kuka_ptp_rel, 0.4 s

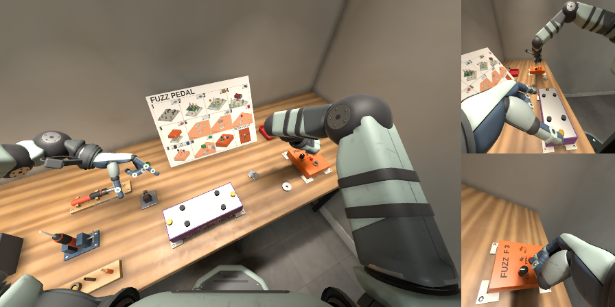R joints 114 2 23 78 69 -11 81, 580 -300 104, 33 -13 -94, -17 -98 7, 0, tips 18 37 68, 15 40 105, 5 37 62, -8 33 56. L joints 154 41 -21 110 -45 -58 -32, 356 243 233, -56 -51 -66, -66 75 -1, 60, tips 12 10 103, 13 -89 104, 6 -36 62, -8 -34 55. Torso joints 739. Base. Head 0 52. Camera 130 2 645, 62 0 -79, 0 -100 0

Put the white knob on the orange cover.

R: PTP_REL {A1 4.59, A2 3.17, A3 -0.53, A4 8.13, A5 -5.44, A6 6.11, A7 -5.82}
L: PTP_REL {A1 -1.23, A2 4.68, A3 -3.94, A4 -5.41, A5 0.96, A6 4.45, A7 -0.10}
L: GRIP(39.5)
L: SET_thumb({thumb_x 0.3, thumb_y -16.6, thumb_z 1.1})
L: SET_index({index_x 0.0, index_y 11.0, index_z 1.5})
